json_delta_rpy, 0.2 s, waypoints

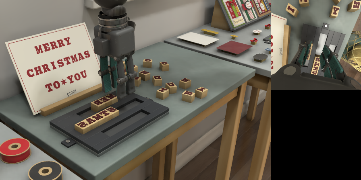R 590 220 829, 0 -8 -100, -94 -35 3, 39. Camera -105 499 1195, 81 -38 -45, -41 -91 2

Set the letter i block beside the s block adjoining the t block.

{"arm": {"position": {"x": 40.4, "y": -19.7, "z": 1.5}, "rotation": {"roll": -5.8, "pitch": -1.5, "yaw": -4.7}}}
